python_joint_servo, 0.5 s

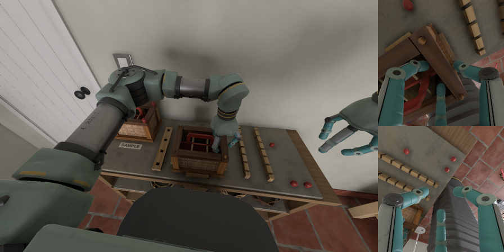R joints 126 71 -105 117 -116 126 1, 376 -377 264, 0 0 -100, -100 -2 0, 51, tips 0 -34 147, 29 17 147, -29 17 147. L joints 95 5 -91 96 -115 102 -31, 428 -81 148, -3 -7 -100, 0 -100 7, 52, tips 0 34 147, 29 -17 147, -29 -17 146. Torso joints 382. Base. Camera 106 8 568, 69 9 -72, 13 -99 0
right.servo_j([2.204, 1.234, -1.840, 2.042, -2.022, 2.207, 0.013])
right.gripper.move(0.051)
right.move_thumb(0.000, -0.034, 0.147)
right.move_index(0.029, 0.017, 0.147)
right.move_middle(-0.029, 0.017, 0.147)
left.servo_j([1.662, 0.080, -1.591, 1.672, -2.013, 1.784, -0.540])
left.gripper.move(0.052)
left.move_thumb(0.000, 0.034, 0.147)
left.move_index(0.029, -0.017, 0.147)
left.move_middle(-0.029, -0.017, 0.146)
torso.move(0.382)
base.move(0.000, 0.000, 0.000)

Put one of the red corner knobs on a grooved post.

right.servo_j([2.204, 1.234, -1.840, 2.041, -2.022, 2.206, 0.012])
right.gripper.move(0.052)
right.move_middle(-0.028, 0.016, 0.146)
left.servo_j([1.778, 0.032, -1.610, 1.417, -1.923, 1.854, -0.782])
left.gripper.move(0.051)
